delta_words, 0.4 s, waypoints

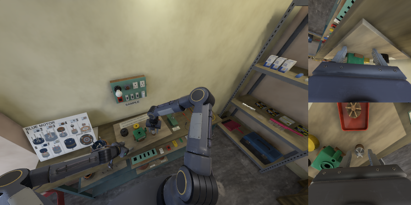R -3 728 461, 0 100 0, 98 0 -18, 49. L -199 759 354, 32 74 59, -88 0 48, 76. Base. Camera 1496, 0 67 74, 100 0 0

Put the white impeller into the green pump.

R down 3 tipaway 0 close 7 L down 7 tipleft 1 open 1 B500500500
